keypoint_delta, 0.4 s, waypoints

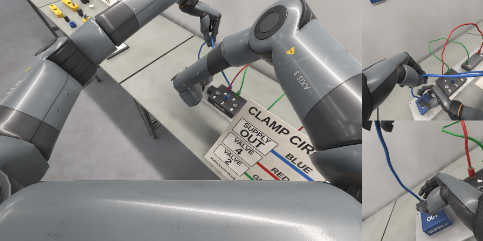R 90 513 566, -25 33 91, 96 0 27, 21, tips 17 28 124, 25 65 124, 6 66 125, -13 40 66. L 108 347 513, 19 94 -28, -86 2 -51, 0, tips 16 -43 124, 24 -51 125, 6 -46 124, -14 -43 57. Base. Head 0 62. Camera 621, 0 88 47, 100 0 0

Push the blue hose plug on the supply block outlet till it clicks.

R498500500511500503489500497t500505500i500495500m500493500r500500499 L500499500501501500500501500t505470485i498518492m500513492r500500500 B500500500
